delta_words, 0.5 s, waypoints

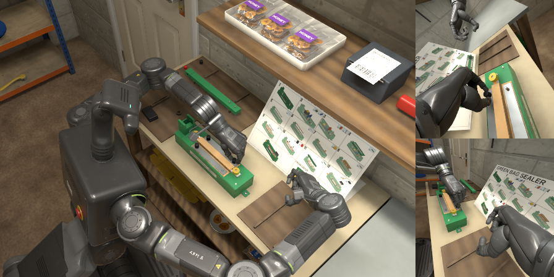R 241 1054 655, -47 85 24, 17 -18 97, 21, tips 16 22 106, 17 72 108, 6 43 74, -10 40 66, -22 39 59. L 91 1119 822, 13 99 -1, -81 11 57, 7, tips 13 -30 124, 16 -59 126, 7 -45 63, -10 -43 56, -22 -42 51. Base. Camera 2000, 0 77 63, 100 0 0

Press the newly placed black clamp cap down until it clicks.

R right 0 close 1t500500500i499500500m500501499r500500500l500500500 L right 0 open 5t502503500i499493500m500502506r500503507l500501504 B500500500
